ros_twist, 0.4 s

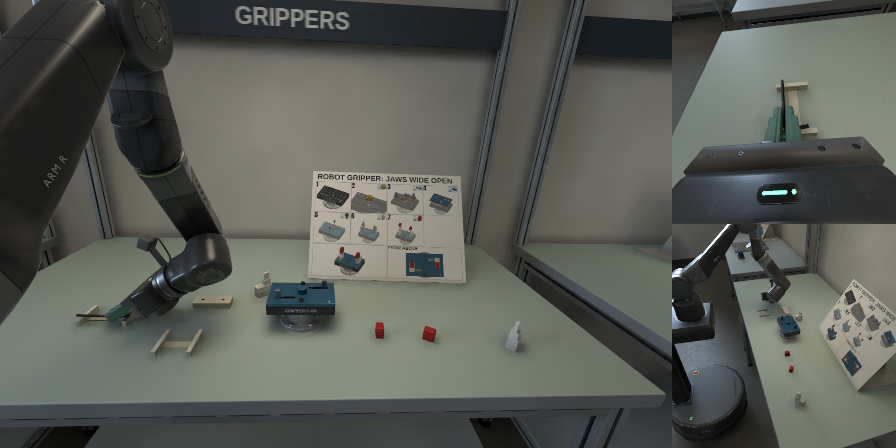R 505 151 25, -5 85 -52, 100 6 0, 5. Base. Camera -1 -278 396, 95 0 -32, 1 -100 4

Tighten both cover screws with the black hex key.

twist: {linear: {x: -0.001, y: 0.001, z: -0.002}, angular: {x: 0.00, y: 0.00, z: 0.00}}
gripper: {position: 0.019}
cmd_vel: {linear: {x: 0.000, y: 0.000}, angular: {z: 0.000}}
